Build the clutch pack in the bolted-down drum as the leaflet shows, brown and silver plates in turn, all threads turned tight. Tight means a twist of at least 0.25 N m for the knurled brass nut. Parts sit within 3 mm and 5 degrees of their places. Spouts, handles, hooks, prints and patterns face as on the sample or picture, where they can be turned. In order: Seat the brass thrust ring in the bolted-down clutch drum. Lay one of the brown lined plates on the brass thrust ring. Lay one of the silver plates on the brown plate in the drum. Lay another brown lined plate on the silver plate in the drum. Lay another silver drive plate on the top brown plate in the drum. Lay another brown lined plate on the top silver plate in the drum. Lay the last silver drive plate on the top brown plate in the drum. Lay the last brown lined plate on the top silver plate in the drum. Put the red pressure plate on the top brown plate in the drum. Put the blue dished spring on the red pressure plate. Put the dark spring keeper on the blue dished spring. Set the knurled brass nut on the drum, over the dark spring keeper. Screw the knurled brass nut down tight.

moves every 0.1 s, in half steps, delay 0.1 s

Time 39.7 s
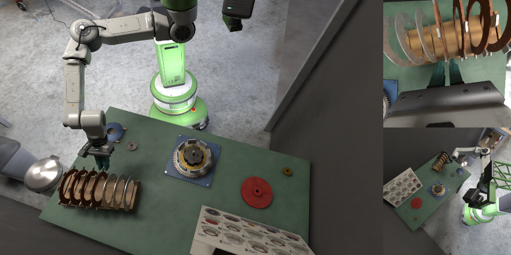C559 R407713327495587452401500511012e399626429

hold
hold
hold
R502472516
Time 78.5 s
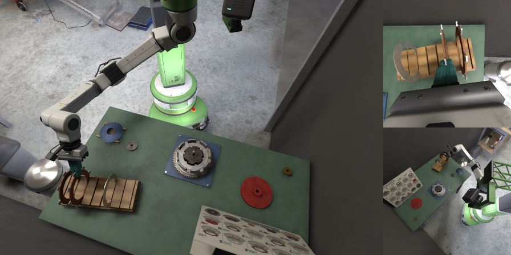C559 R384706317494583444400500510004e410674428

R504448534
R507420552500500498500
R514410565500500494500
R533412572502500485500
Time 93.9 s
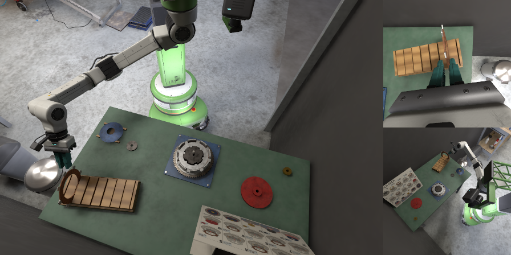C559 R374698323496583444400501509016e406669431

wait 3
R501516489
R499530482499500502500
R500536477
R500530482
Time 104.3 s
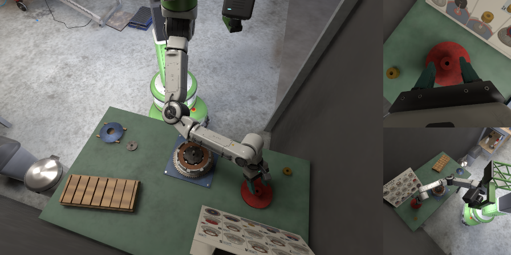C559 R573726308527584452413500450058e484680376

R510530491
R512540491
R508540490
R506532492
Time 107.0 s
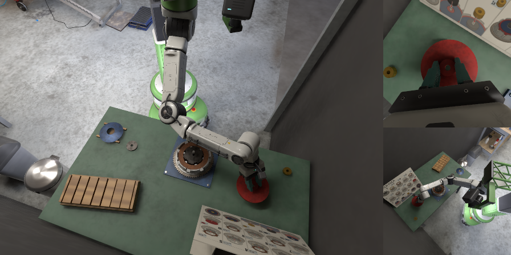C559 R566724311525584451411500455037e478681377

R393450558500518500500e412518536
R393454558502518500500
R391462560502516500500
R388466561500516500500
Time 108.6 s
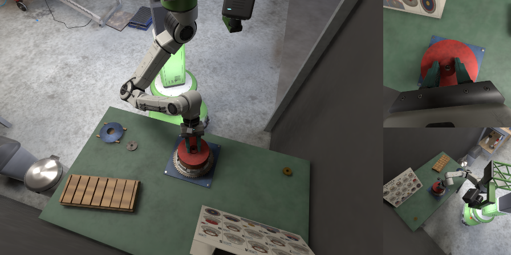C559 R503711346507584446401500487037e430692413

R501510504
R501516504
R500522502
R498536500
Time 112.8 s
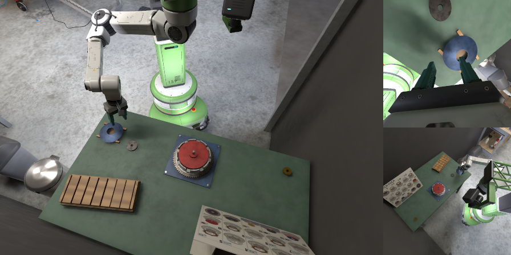C559 R406723393486598485427480435057e399646481

R486526503
R498512499
hold
R502500500
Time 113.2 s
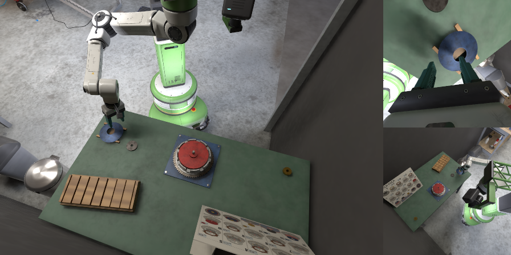C559 R403728394485598486428479434057e400648481

hold
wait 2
R496514499
R493530498
R493542496
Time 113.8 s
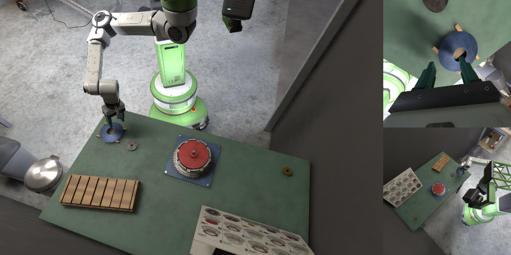C559 R403729393485598486428479434057e400648480

R493542496
R497536497
R498524499
R500512500
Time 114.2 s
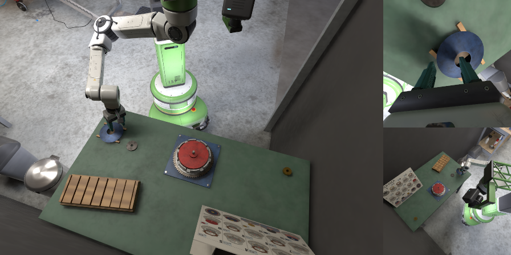C559 R401737393485598486428479434057e400653479

hold
hold
hold
R500498500500502500460
R500498500500502500460
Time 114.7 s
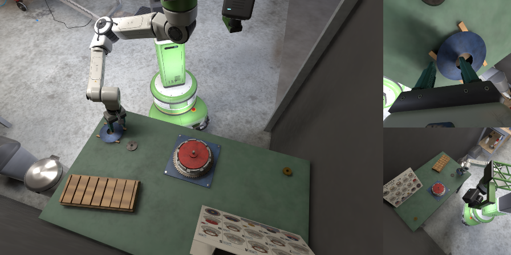C559 R401739393485598486428479434057e400654478

R500500500500500500460
hold
hold
hold
hold
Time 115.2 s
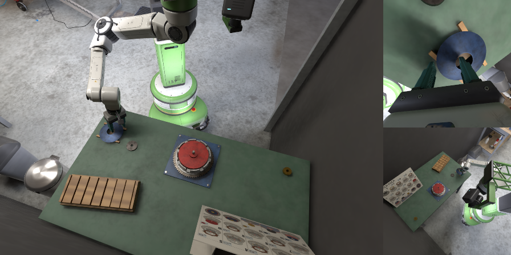C559 R401739393485598486428479434056e400654478

R500498500500500500460
R500500500500500500490
R500500500500500500490
R500500500500500500490
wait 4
R506472499e499490502
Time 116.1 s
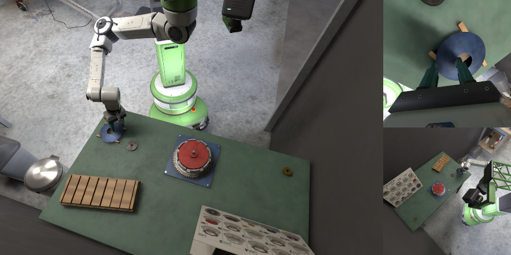C559 R401739393485598486428479434044e400654478

R519444493e496478499
R553434482500502500500
R587442470
R606450463500502500500
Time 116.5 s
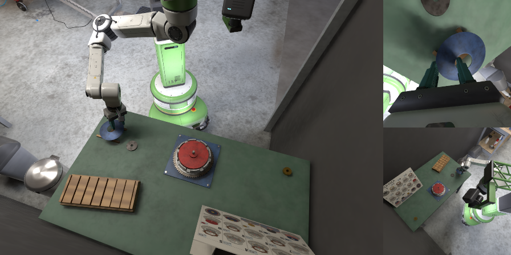C559 R406730391485598486427479435044e399651477

R610456462
R612462462500502500500e492506409
R614466461500502500500e499516397
R614468461500504500500
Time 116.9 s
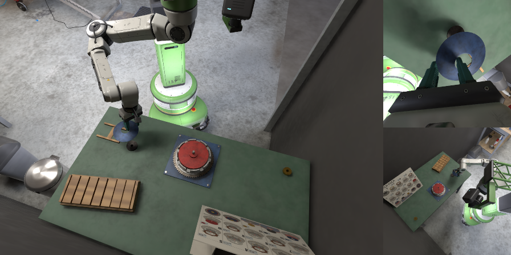C559 R426721384485598486427479435044e397649461

R613470459
R615474459500502500500
R616478461500502500500
R616482461500502500500
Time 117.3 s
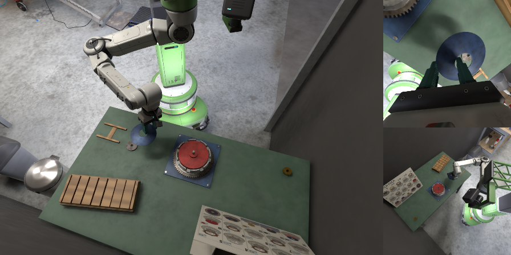C559 R453714375484598487425479437044e399652435

R616486461500502500500
R618488460500502500500e568492368
R618492460500502500500e579486373
R617494458498504500500e586486384
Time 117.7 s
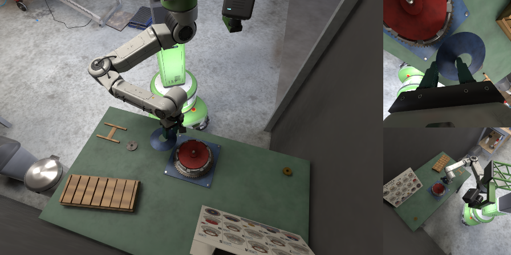C559 R478711366484598488424480438044e412654407

R615498459e594474392
R614508461500502498500e599488409
R605522465500502498500e594508429
R566536477e563522462
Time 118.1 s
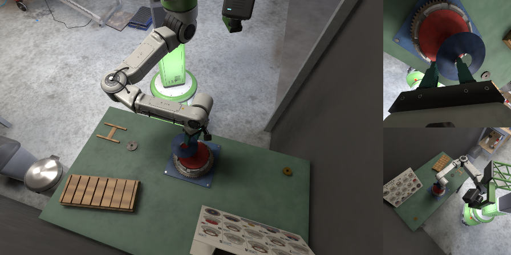C559 R503712358484598488423480440044e432650384

R525544492e526524489
R502532500e503518503
R498514500e499512504
R500502500e500506502
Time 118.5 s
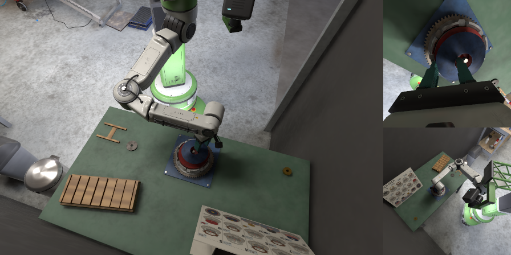C559 R511719355484598488422480441044e440654379

hold
hold
hold
R498500500
R495502497
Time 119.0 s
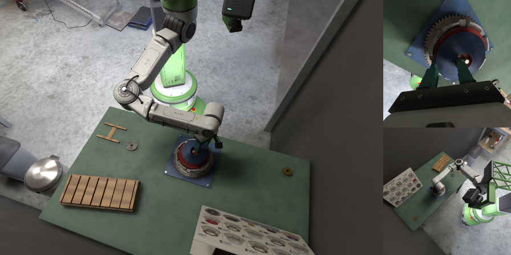C559 R512720355484598488422480441044e440655379

R493504496
R493506498
R496508499
R498508499
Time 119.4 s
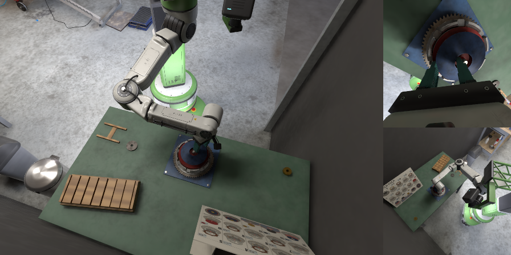C559 R510721354484598488422480441044e439656380

R500508498
R500508498
R498506499
R498504500
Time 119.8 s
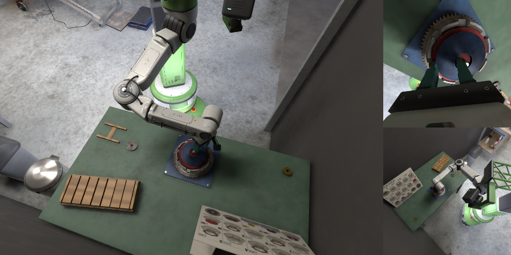C559 R510723354484598488422480441044e440656380

hold
hold
R498500499500500500510
R498500499500500500506
hold
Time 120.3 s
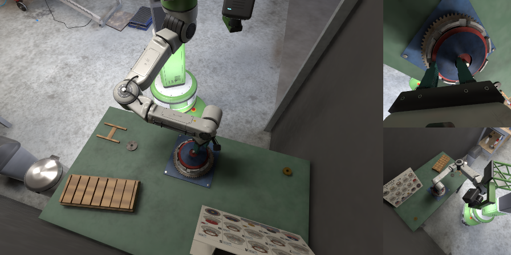C559 R510723354485598488422480440044e439657380

hold
hold
hold
R495498497
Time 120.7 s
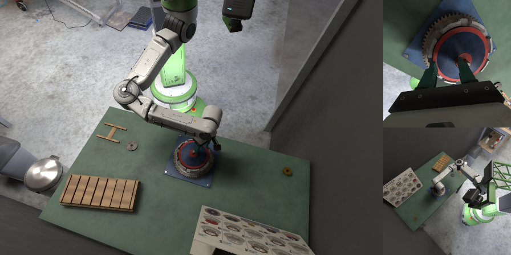C559 R511724354485598488422481440049e439657380

R500488500
R503476503
R505466503
R505470505
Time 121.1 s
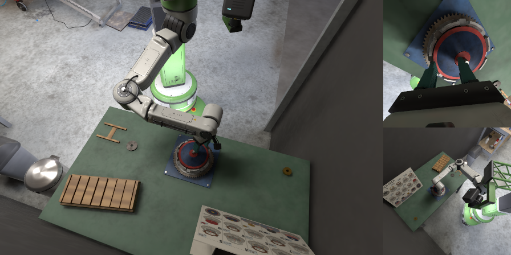C559 R511721355485598488422481441050e439656380

R503482503
hold
hold
hold
hold
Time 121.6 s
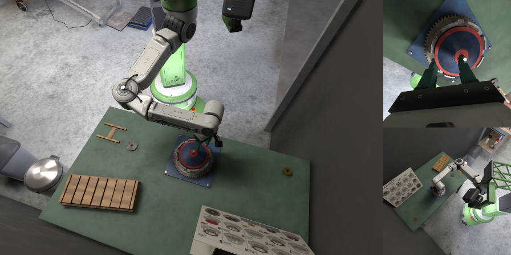C559 R511717355484598488422480441050e440654379

hold
R502500500
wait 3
R486480503496506499520
R467466506493514498500
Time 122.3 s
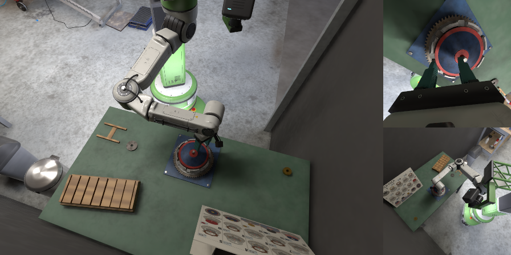C559 R512718355484598488422480441050e440654379

R426478510488528495500
R392502515482542492500
R377514519479550491500e393522607
R375516521479550491500
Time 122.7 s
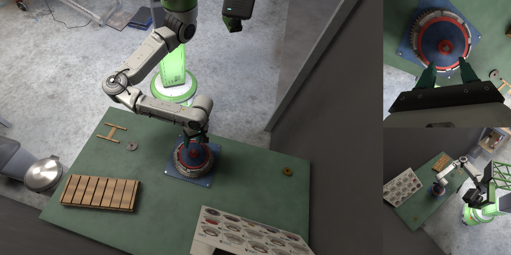C559 R497714357485597482411479459060e427652389

R375518519477550491500
R375516519477550491500
R373516519479550491500
R373514519479550491500
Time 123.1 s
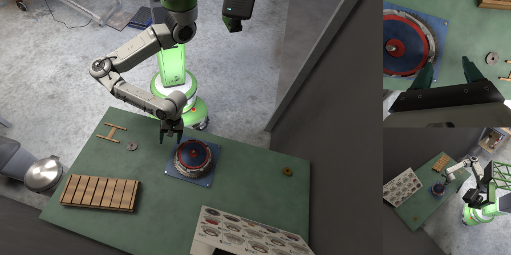C559 R471718361483595472402482497070e408657415

R373516519479550491500
R373516520478550493500
R373516519478552493500
R381520518480548493500
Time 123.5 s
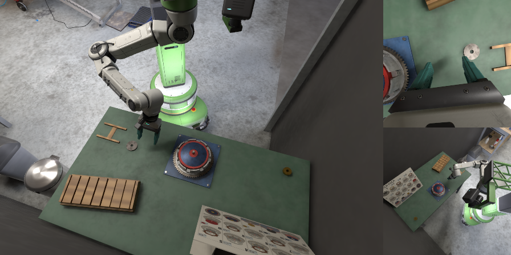C559 R444721365478591464407491535070e400660445

R412532510486532493500
R451538502493516498500
R481530499498506499500
R493514498498502500500
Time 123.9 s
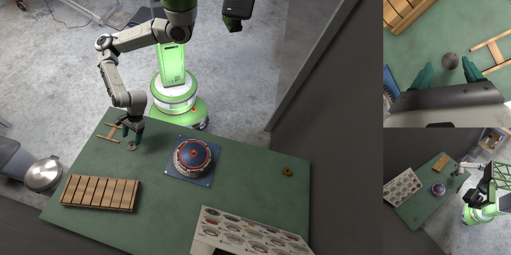C559 R426727367473588461418500557070e401665462

R500504498
R502500500
hold
hold
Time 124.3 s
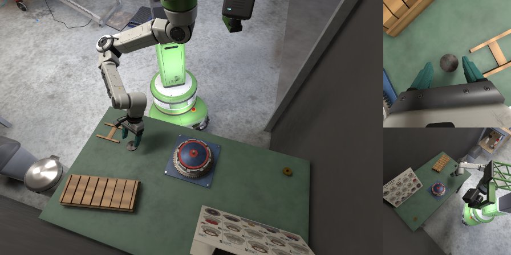C559 R425729367472588461419500558070e402666462

R495514497
R492530492
R489540490502500500500
R492540492
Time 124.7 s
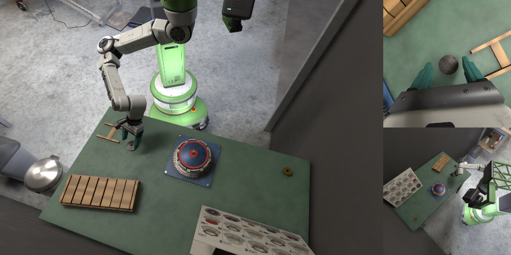C559 R424733366472588461419500558070e402668462

R495532495
R499522496
R500512500
hold
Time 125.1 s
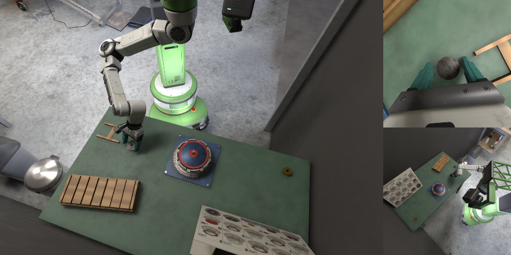C559 R423740365472588461419500558070e403671461

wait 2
R500498500500500500460
R500498500500500500460
R500500500500500500460
R500500500
R500500500500500500460
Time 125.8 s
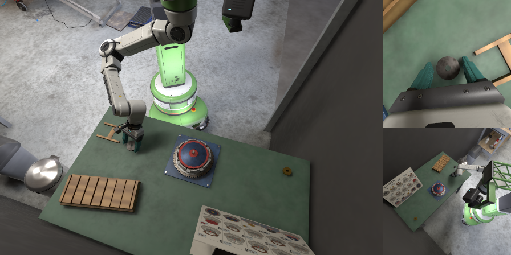C559 R423740365472588461419500558066e403671461

R500498500500500500460
R500498500500500500490
R500498500500500500490
R500498500500500500490
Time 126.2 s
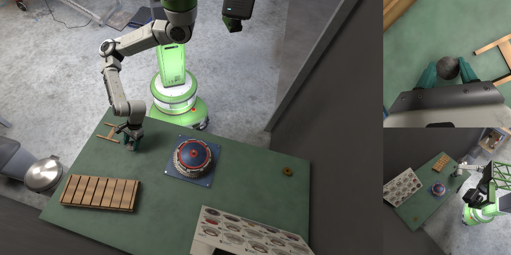C559 R423740365472588461419500558054e403671461

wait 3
R500500500
hold
hold
R506470499
R517440496500498500500
R551426489500490500500
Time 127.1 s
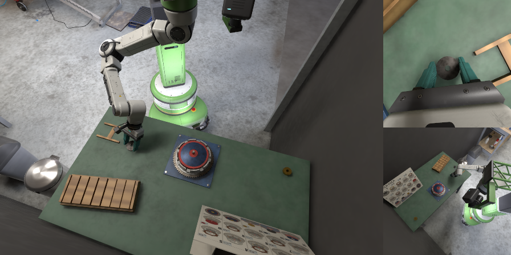C559 R423738364473588461419500558054e403670460

R586430481500484500500
R605436474498480500500
R613442472500478500500
R615450473500476500500
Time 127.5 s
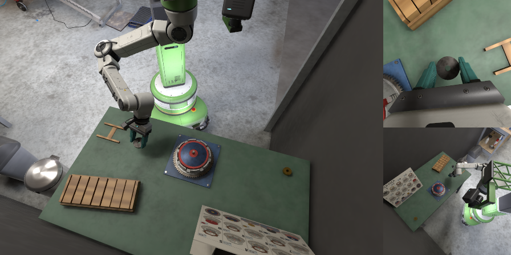C559 R438723361476588459413500550054e401666451

R619456472500476500500
R621462472500476500500
R623468471500476500500
R623476471500476500500
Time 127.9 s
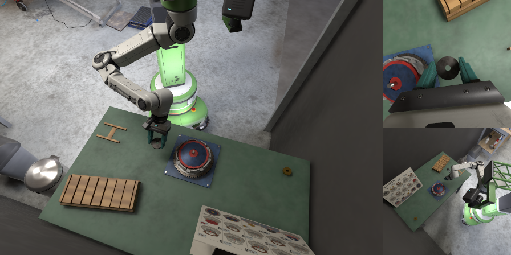C559 R463714355484588455406500534054e405665429

R623482471498476500500
R625488471498476499500
R619496472500478498500
R588510480500482500500
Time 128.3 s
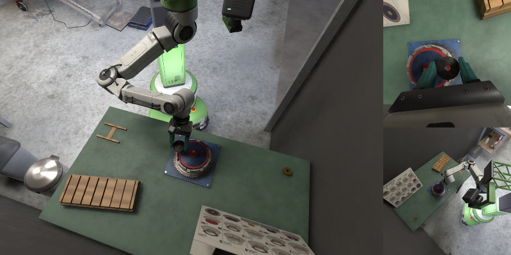C559 R489710349492588453401500517054e417666406

R553520489500488500500
R523518494
R508510498
R500502500
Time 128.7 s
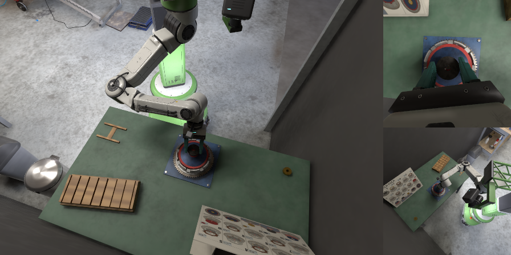C559 R503713346496588453400500508054e425668397

hold
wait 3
R498498500
hold
hold
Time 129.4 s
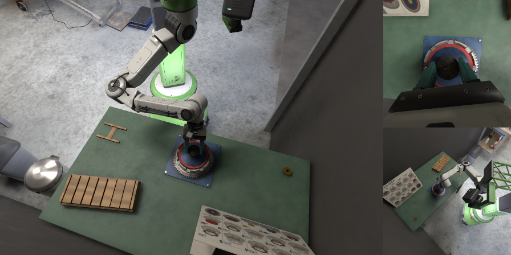C559 R502714346496588453400500508054e425668397

hold
R500504502
R500512502
R500518502
R500522502
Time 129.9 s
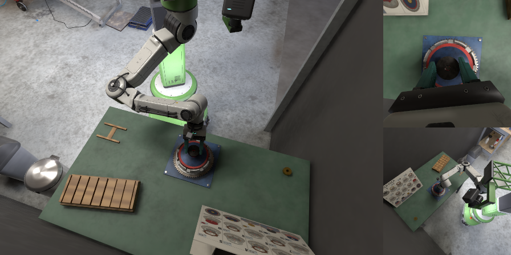C559 R502714346496588453400500508054e425669397

R500524500
R498520500
R498512500
hold
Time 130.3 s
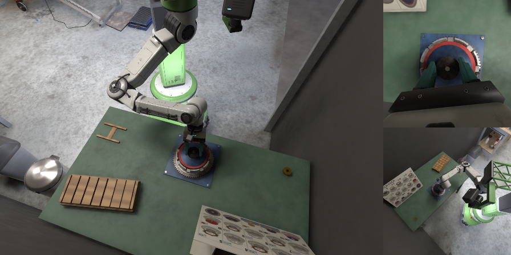C559 R502720346496588453400500508054e425671399

hold
R500500500498500500510
R500500500498500500508
R500500500500500500500
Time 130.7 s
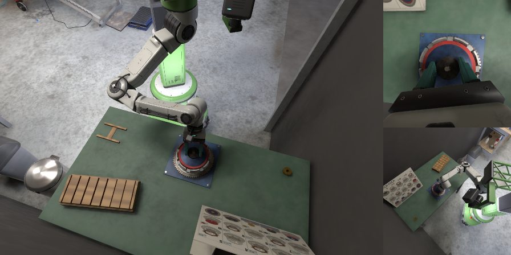C559 R502720346496588452400500508054e425671399

hold
hold
hold
R500494502
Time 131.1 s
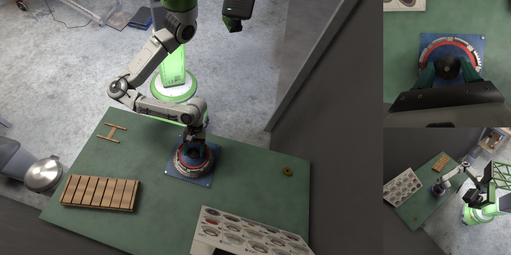C559 R502720346496588452400500508062e425671399

R502472501
R508446498
R532430496500494500500
R564430492498488500500
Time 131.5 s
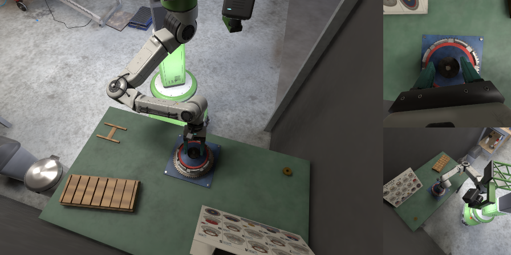C559 R503715346496588452400500508062e426669397

R594460489498482500500
R612496486498480499500
R620516486498478499500
R620520486498478499500
